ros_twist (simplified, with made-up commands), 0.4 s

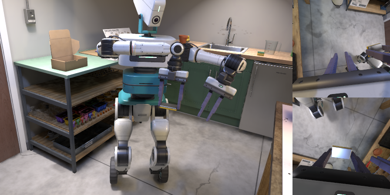R 446 82 893, 16 -7 -98, 43 90 0, 79. L 530 225 879, 5 -36 -93, -48 -82 30, 30. Base. Camera 1395 -135 1307, -92 10 -37, 9 99 5

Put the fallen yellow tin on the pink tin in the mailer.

right_twist: {linear: {x: 0.000, y: 0.000, z: 0.077}, angular: {x: 0.00, y: 0.00, z: 0.00}}
right_gripper: {position: 0.069}
left_twist: {linear: {x: 0.000, y: 0.000, z: 0.077}, angular: {x: 0.00, y: 0.00, z: 0.00}}
left_gripper: {position: 0.030}
cmd_vel: {linear: {x: 0.000, y: 0.000}, angular: {z: 0.000}}
